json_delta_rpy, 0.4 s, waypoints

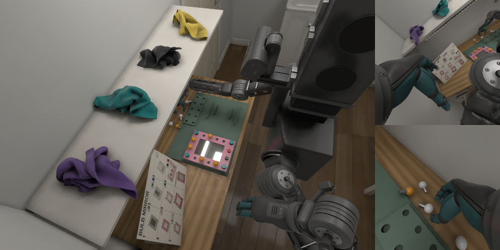R 656 -231 49, -26 17 -95, 90 41 -17, 42, tips 15 18 124, 24 75 125, 6 75 125, -10 40 66. L 71 374 574, 0 0 -100, -100 0 0, 96, tips 15 12 123, 21 -106 124, 4 -106 125, -13 -107 122. Base. Camera 159 537 1250, 28 -47 -84, -93 -36 -11

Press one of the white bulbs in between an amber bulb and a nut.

{"right": {"position": {"x": -3.6, "y": 7.8, "z": -10.4}, "rotation": {"roll": -0.2, "pitch": 0.0, "yaw": -0.1}, "grip": 0.43, "thumb": {"thumb_x": -1.1, "thumb_y": -0.8, "thumb_z": 0.0}, "index": {"index_x": 0.0, "index_y": 0.4, "index_z": 0.0}, "middle": {"middle_x": 0.0, "middle_y": -0.2, "middle_z": 0.0}, "ring": {"ring_x": 0.0, "ring_y": 0.2, "ring_z": -0.7}}, "left": {"position": {"x": 0.1, "y": -0.1, "z": -0.4}}, "base": {"forward": 0.0, "left": -0.7, "turn_left": 0.0}}
